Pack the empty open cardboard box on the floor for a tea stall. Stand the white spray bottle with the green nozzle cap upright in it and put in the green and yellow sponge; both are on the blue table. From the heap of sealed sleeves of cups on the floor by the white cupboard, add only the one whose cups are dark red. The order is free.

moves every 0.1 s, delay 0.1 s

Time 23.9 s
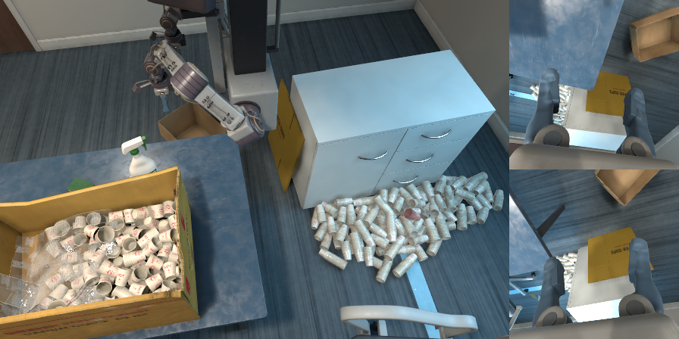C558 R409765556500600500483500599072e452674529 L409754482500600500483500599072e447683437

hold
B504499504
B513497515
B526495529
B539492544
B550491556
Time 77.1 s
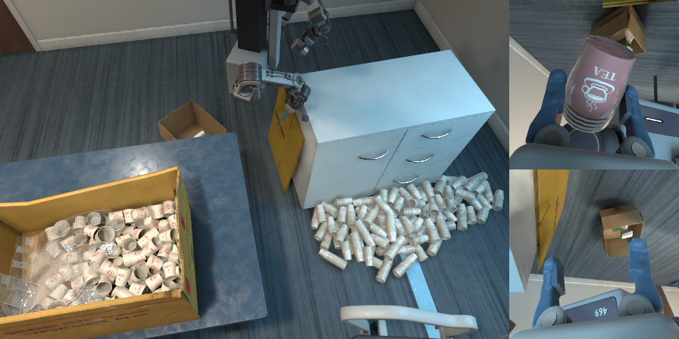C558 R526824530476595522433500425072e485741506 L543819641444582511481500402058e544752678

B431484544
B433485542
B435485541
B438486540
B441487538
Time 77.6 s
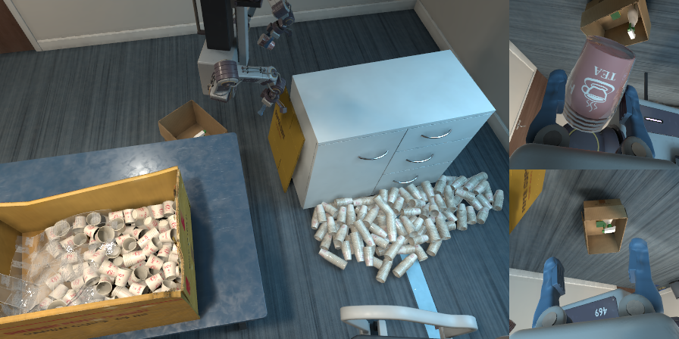C558 R500824539473595518446500416072e463741508 L499819650443582502497501400058e494752688

B443488536
B446488534
B449488533
B452489531
B455491528
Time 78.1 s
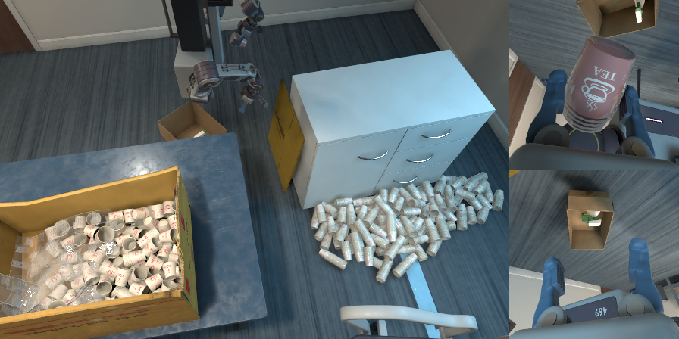C558 R477824543471595514457500410072e445741508 L463819653443582495509501400058e453752690

B458492526
B462492524
B466492522
B469493519
B473495517
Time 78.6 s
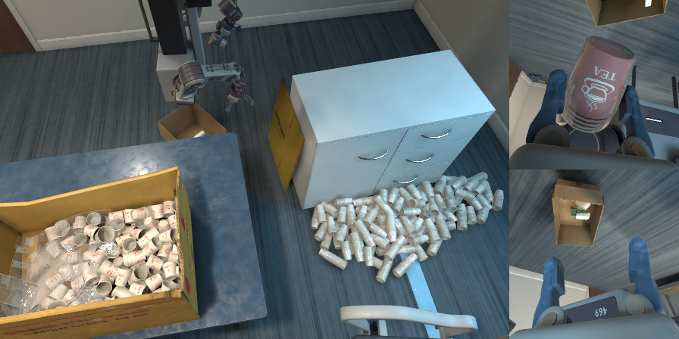C558 R461824543470595511465500406072e431741506 L436819652443582490518501402058e423752688

B477496515
B481496512
B485497510
B489498507
B493499505
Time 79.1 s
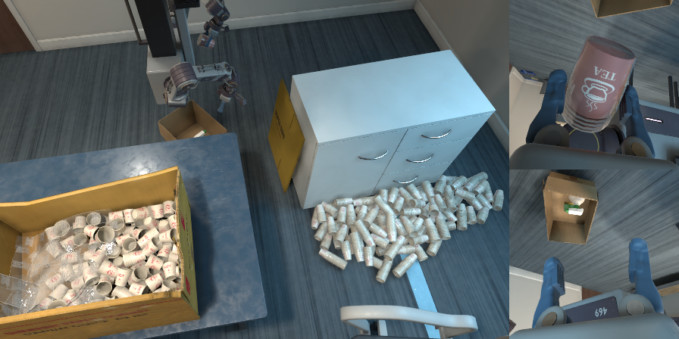C558 R452824543469595510470500405072e424741504 L422819651444582487523501403058e407752686

hold
hold
hold
R500501500 L500501500
R499505500e500505500 L499505500e500505500
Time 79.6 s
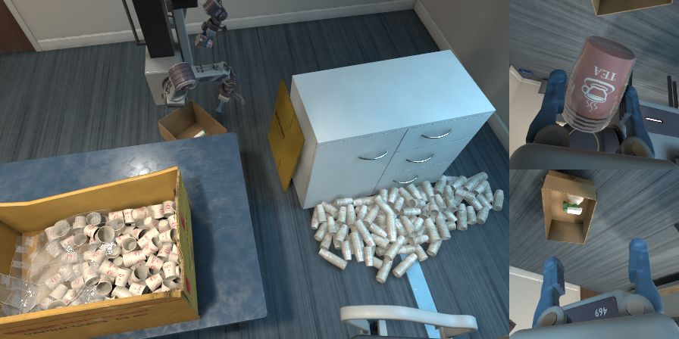C558 R451824543469595509471500404072e423741504 L420819651444582487524501403058e404752685

R499512500e500512500 L499512500e500512500
R500521500e500520500 L500521500e500520500
R500528500e502526500 L500528500e501527501
R500534500e504529501 L500534500e502531502
R500533500e503530500 L500533500e502531502
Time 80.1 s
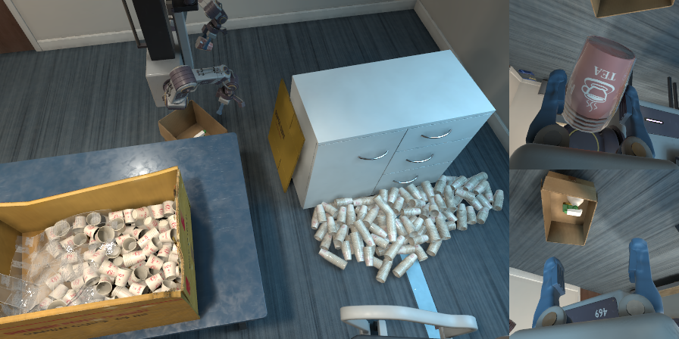C558 R451829543469595509471500404072e424746504 L420825651444582487524501403058e404757685

R500531500e502529500 L500531500e501530501
R500527500e499528500 L501527500e499528500
R500527500e499528500 L500527500e499528500
R500528500e499528500 L500528500e499528500
R500529500e500529500 L500529500e500529500
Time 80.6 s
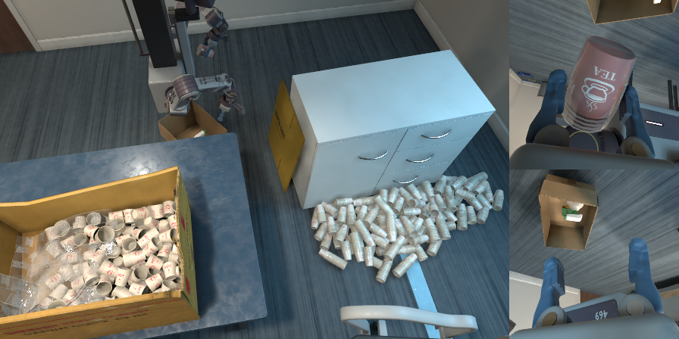C558 R451841543469595509471500404072e424757504 L420837651444582487524501403058e405768686

R500529500e500529500 L500529500e500529500
R500529500e500529500 L500529500e500529500
R500529500e500529500 L500529500e500529500
R500529500e500529500 L500529500e500529500
R500528500e500529500 L500528500e500529500
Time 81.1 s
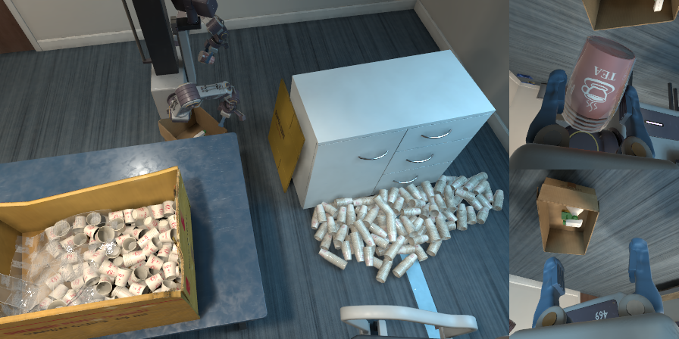C558 R451853543469595509471500404072e424768504 L420848651444582487524501403058e405780686

R500526500e499528500 L500526500e499528499
R500521500e496527500 L500522500e497525498
R500515500e496520500 L500515500e497518497
hold
R500503500
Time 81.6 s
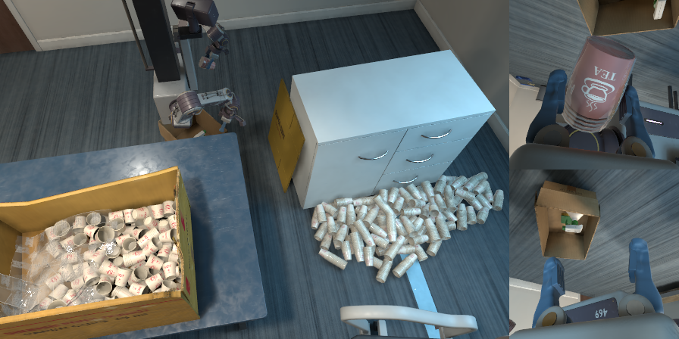C558 R451862543469595510471500404072e423779504 L420857651444582487524501403058e404790685

hold
hold
L500500500
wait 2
L503509500500500498500
L507522501501499496500
